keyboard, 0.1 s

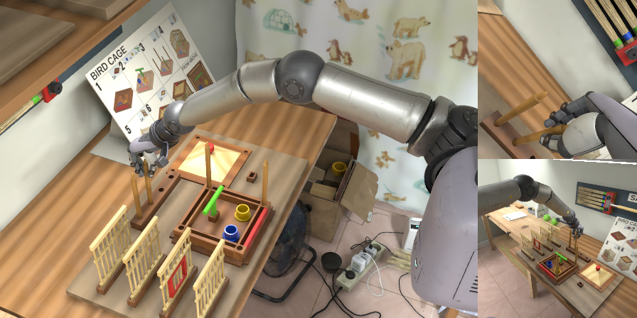R -208 875 927, 0 100 1, -92 0 40, 8, tips 13 26 105, 20 46 106, 6 48 106, -8 34 55. Base. Camera 1019, 0 67 74, 100 0 0

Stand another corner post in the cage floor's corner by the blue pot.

> x4 thumb 0 3 -1 index 0 2 -1 middle 0 -2 -1
